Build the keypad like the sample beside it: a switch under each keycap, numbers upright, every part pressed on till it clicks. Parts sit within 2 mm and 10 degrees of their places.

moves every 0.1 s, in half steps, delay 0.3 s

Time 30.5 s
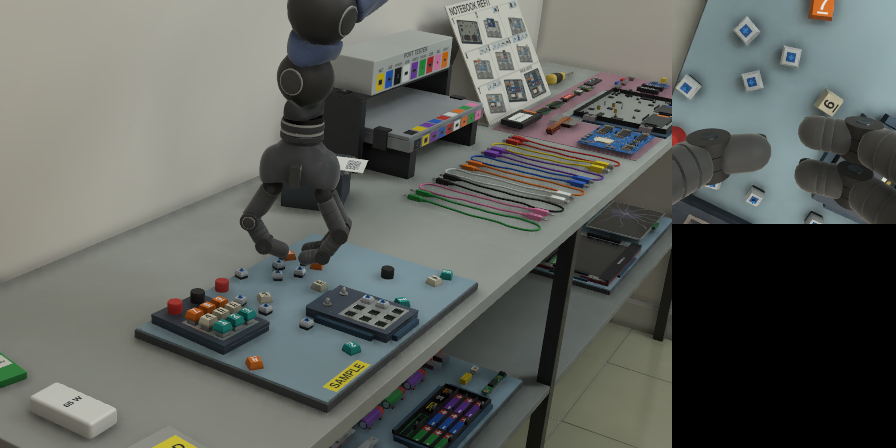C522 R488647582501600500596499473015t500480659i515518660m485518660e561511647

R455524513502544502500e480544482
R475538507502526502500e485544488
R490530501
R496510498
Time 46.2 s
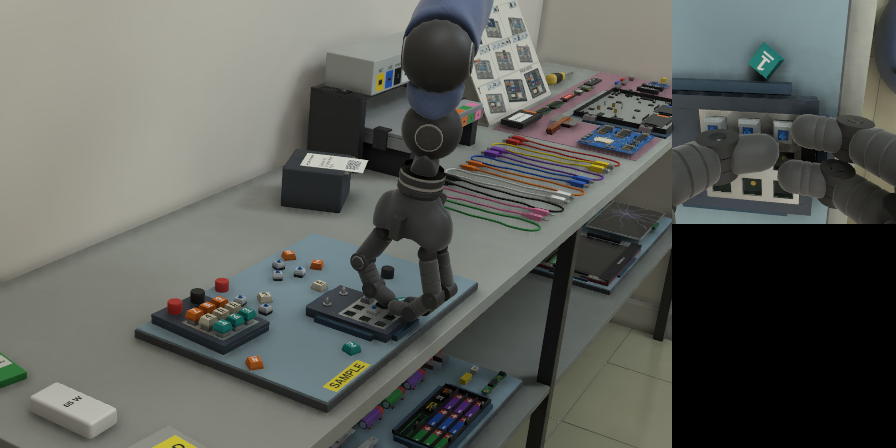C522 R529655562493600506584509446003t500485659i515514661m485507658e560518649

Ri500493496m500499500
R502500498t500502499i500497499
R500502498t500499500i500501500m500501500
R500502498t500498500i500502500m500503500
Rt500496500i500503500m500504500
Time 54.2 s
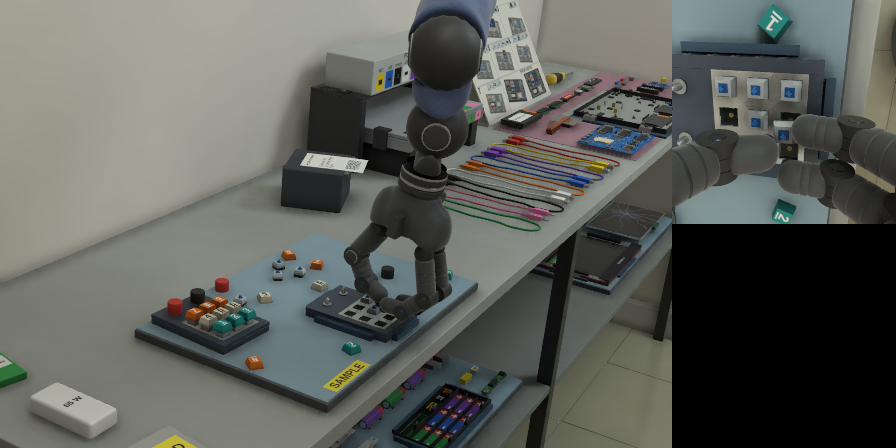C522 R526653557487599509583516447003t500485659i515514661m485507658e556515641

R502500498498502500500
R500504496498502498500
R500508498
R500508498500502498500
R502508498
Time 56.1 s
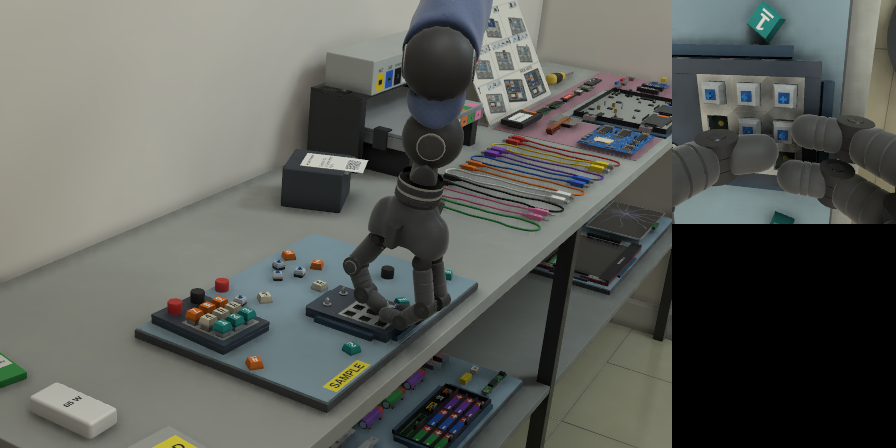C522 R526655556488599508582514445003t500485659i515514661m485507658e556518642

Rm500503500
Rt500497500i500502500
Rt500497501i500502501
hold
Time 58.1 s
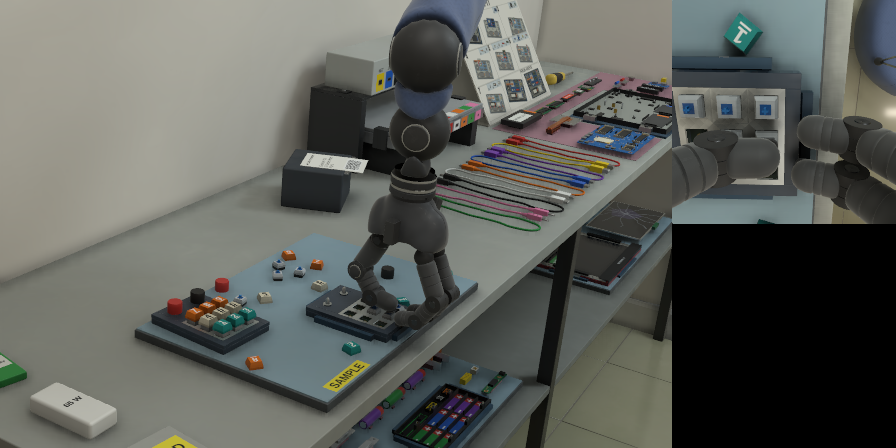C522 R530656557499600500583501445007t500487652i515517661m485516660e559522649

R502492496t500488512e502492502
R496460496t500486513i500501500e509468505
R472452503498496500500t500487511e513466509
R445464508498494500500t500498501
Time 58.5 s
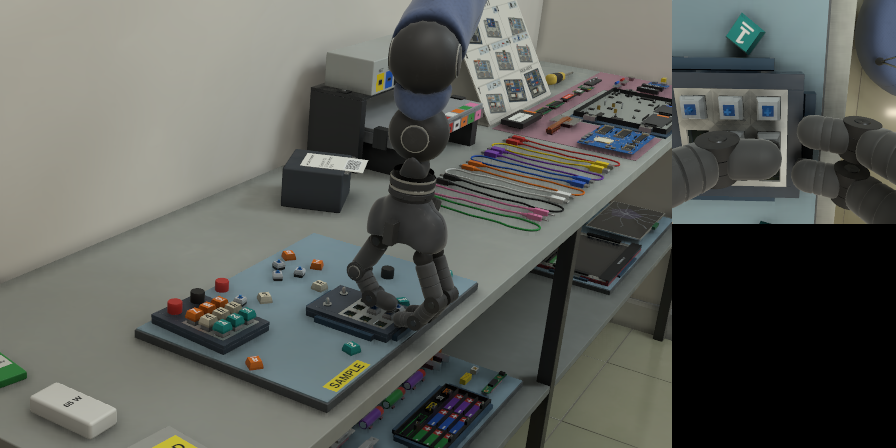C522 R530656557499600500583501445008t500486652i515517660m485517660e559521648

R417480513496492500500t500505496
R397488513496490502500t500507494
R389492516494488505500e493502491
R387494516494488505500
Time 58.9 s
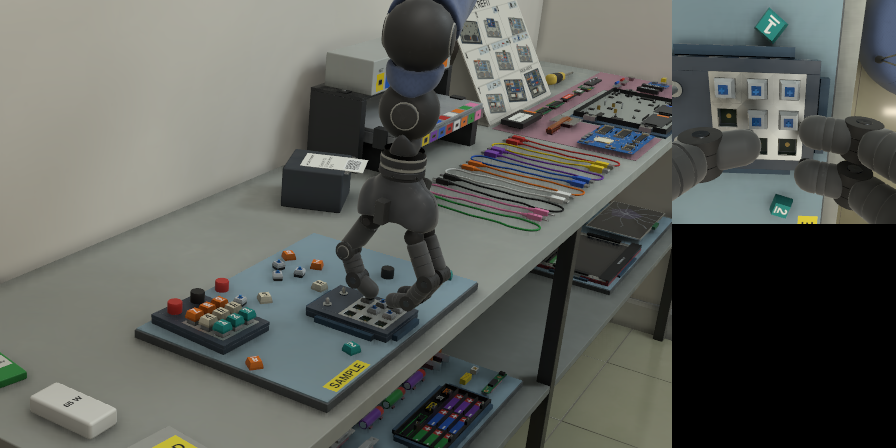C522 R522648558499600499585500447021t500474664i515518660m485518660e560516649

R387498516494488505500
R387504516494488505500
R397506515496490504500e481514474
R411510513496492504500e481514472
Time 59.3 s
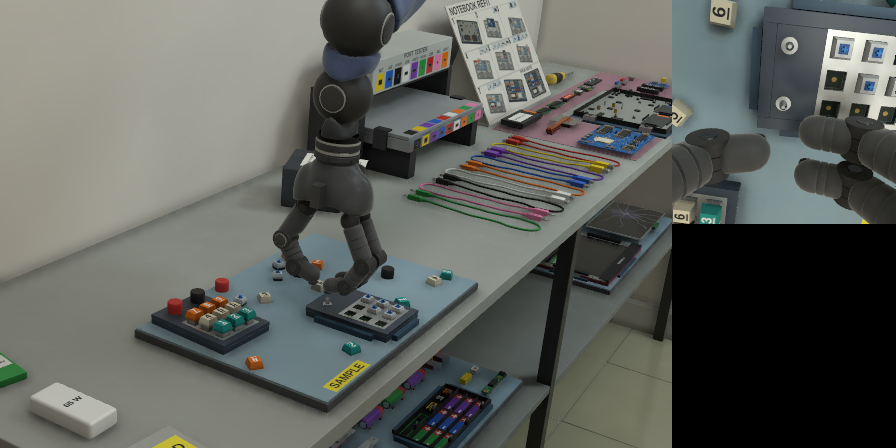C522 R499647561498600494589499454016t500480659i515518660m485518660e558517646

R438522506498494504500
R466538504498496504500
R488534499
hold
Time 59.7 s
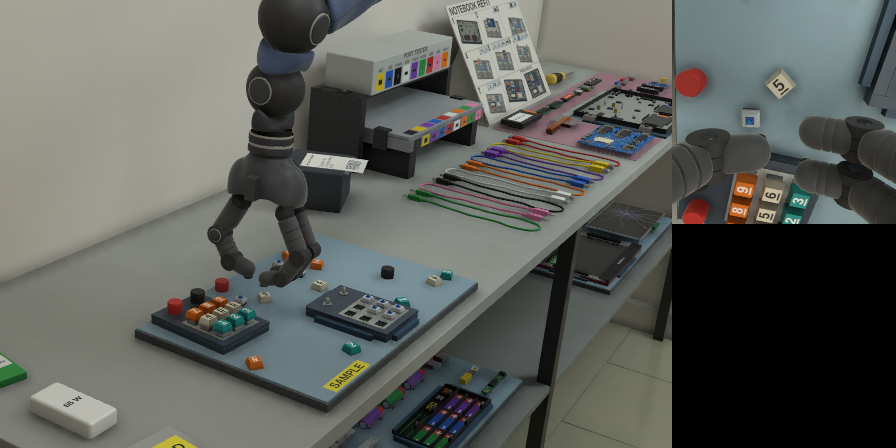C522 R478649565497600491592499461016t500480659i515518660m485518660e554520640

R500500498
hold
hold
R502504496
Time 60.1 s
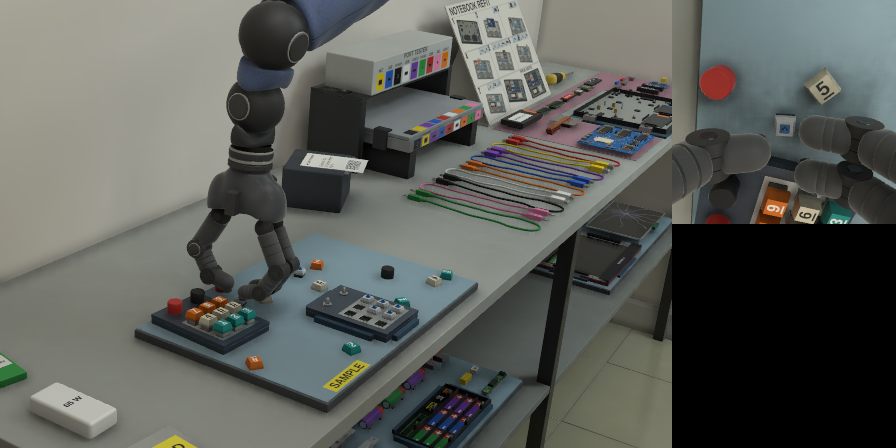C522 R475655565496599490593499462016t500480659i515518660m485518660e553523639

R502514496
R500516496
R500510498
R502502498
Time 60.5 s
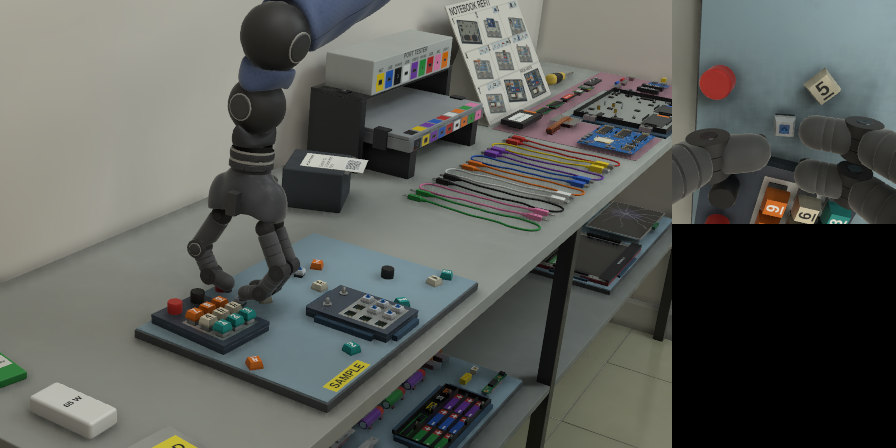C522 R475656565496599490592500462016t500480659i515518660m485518660e553524639

hold
R502498498
hold
Rt500501500i500498500m500499500
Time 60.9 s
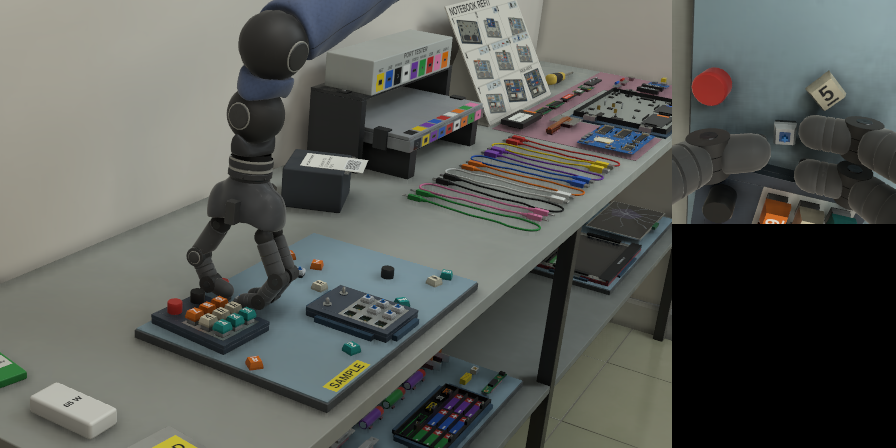C522 R475658565496599490592500462016t500480659i515518660m485518660e553525639

Rt500504500i500495500m500495500
Ri500495500
Rt500505500i500495500m500495500
Rt500504500i500495500m500495500
Rt500499500i500499500m500495500
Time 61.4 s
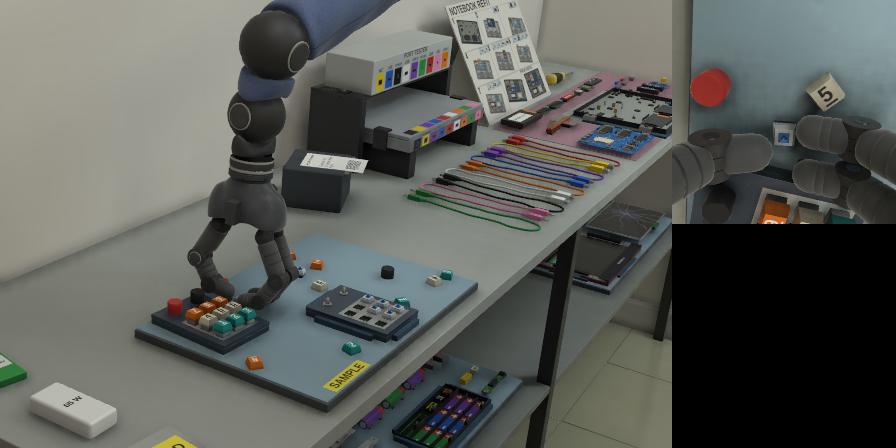C522 R475658565496599490592500462009t500483659i515515660m485515660e553525639

Rm500495500
Rt500501499i500498499m500500499
Rt500504498i500496498m500500499
Rt500506497i500495497m500499498
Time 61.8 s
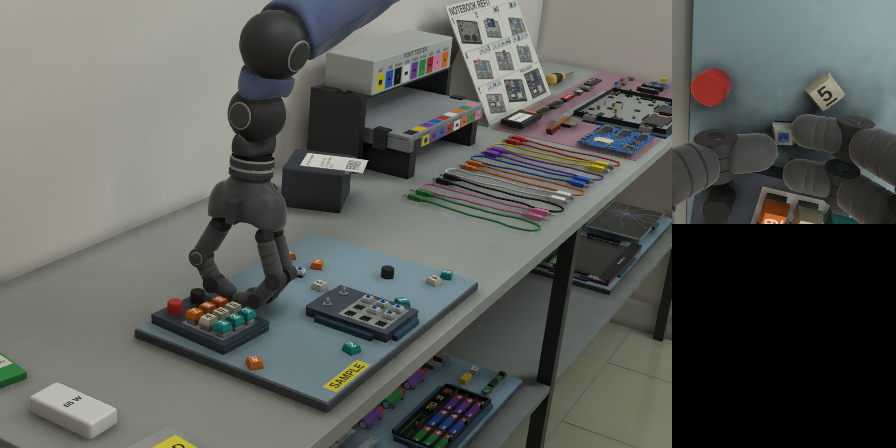C522 R475658565496599490592500462005t500483659i515513661m485509660e553525639

Rt500506497
R500484498i500494497
R500468498
R500454498
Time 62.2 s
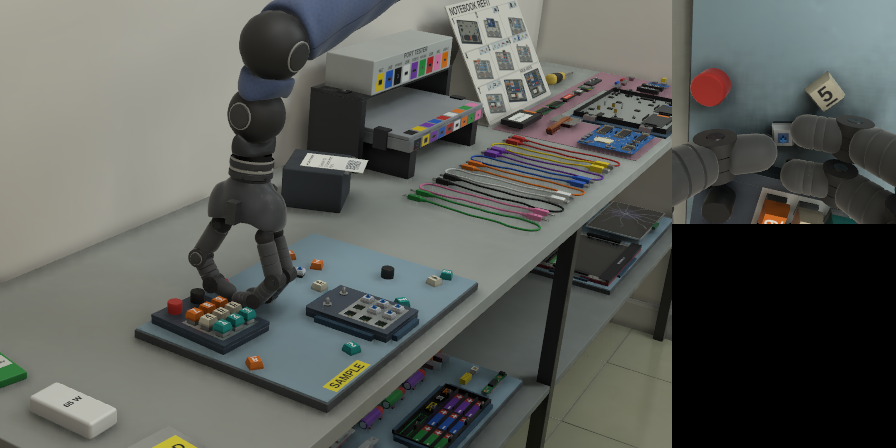C522 R475658565496599490592500462004t500484659i515514661m485508658e553525639

R504454496
R521462492502502500500
R548476483502504500500
R576488476500508500500e517488524
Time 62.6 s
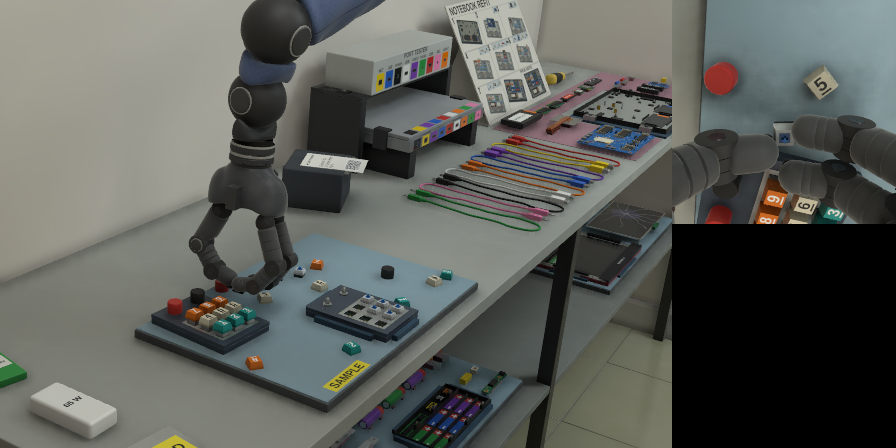C522 R475650565496599490592500462004t500485659i515514661m485508658e554521640

R594492472500510500500e522494534
R601492469500512500500e519500530
R603496469500512498500e517506528
R601498467500510498500e515506525
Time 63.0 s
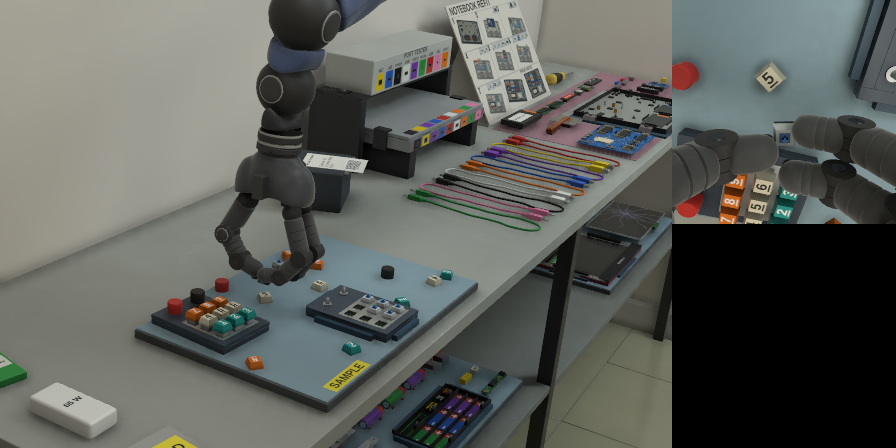C522 R489647561495599491590501457004t500485659i515514661m485508658e558517645

R601504467500510498500e512510523
R594508472500510498500e510512519
R580510476500508498500e505512512
R556518482500506498500e501518506
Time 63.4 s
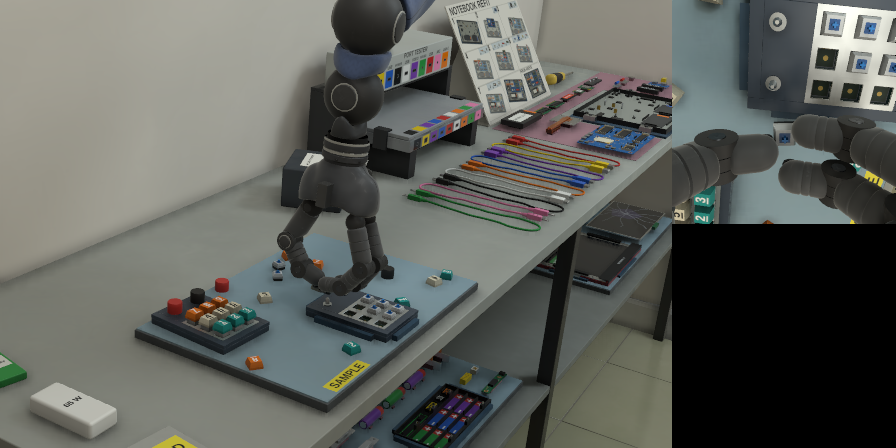C522 R510647555494599492587501450004t500485659i515514661m485508658e561518650

R533528487e496526502
R515526492500502498500e496522500
Re498512500
hold
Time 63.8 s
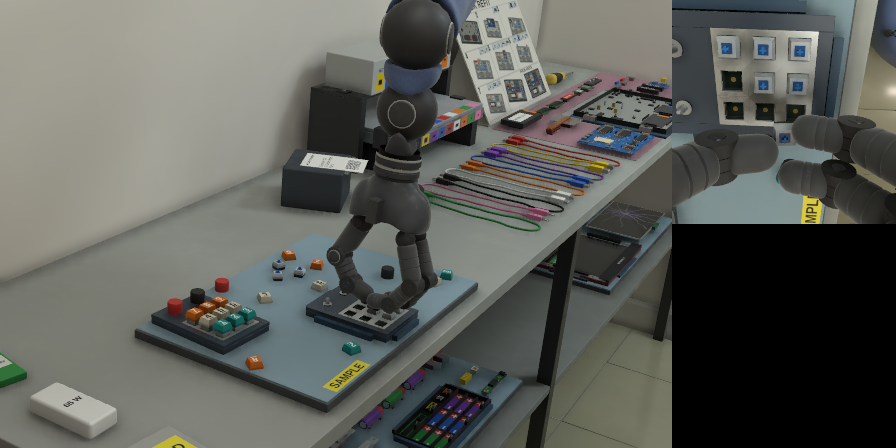C522 R523651552494599492584501446004t500485659i515514661m485508658e561521652

hold
R502498498
R502500500500502500500
R500504500500508500500
R500508500
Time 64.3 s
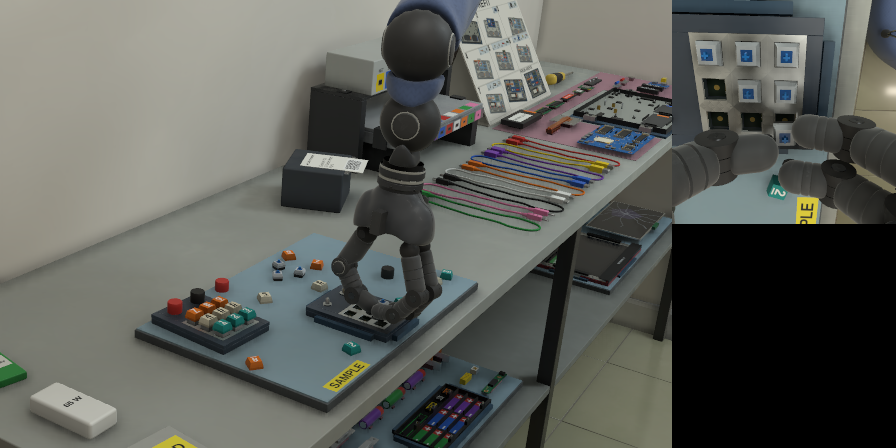C522 R523653551494599492584500446004t500485659i515514661m485508658e561522651

R502508498
R502506498
R502506496
hold
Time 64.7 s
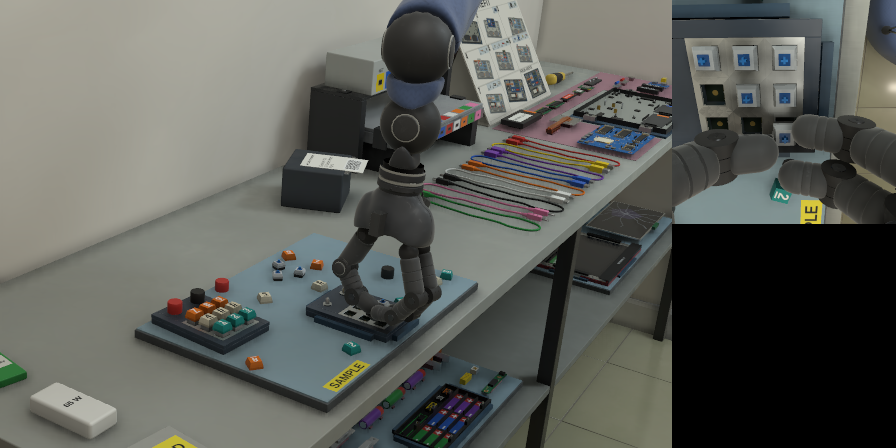C522 R523654552494599492582500443004t500485659i515514661m485508658e561523652

hold
R500498498
hold
Rt500504498
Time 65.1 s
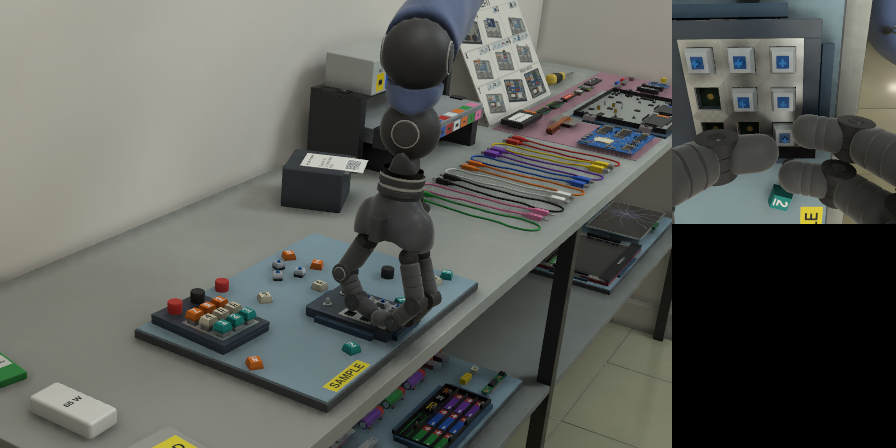C522 R524655552494599492582500443004t500485659i515514661m485508658e561524652

Rt500502499i500497498
Rt500499500i500501500
Rt500498500i500502500m500502500
Rt500496500i500504500m500504500
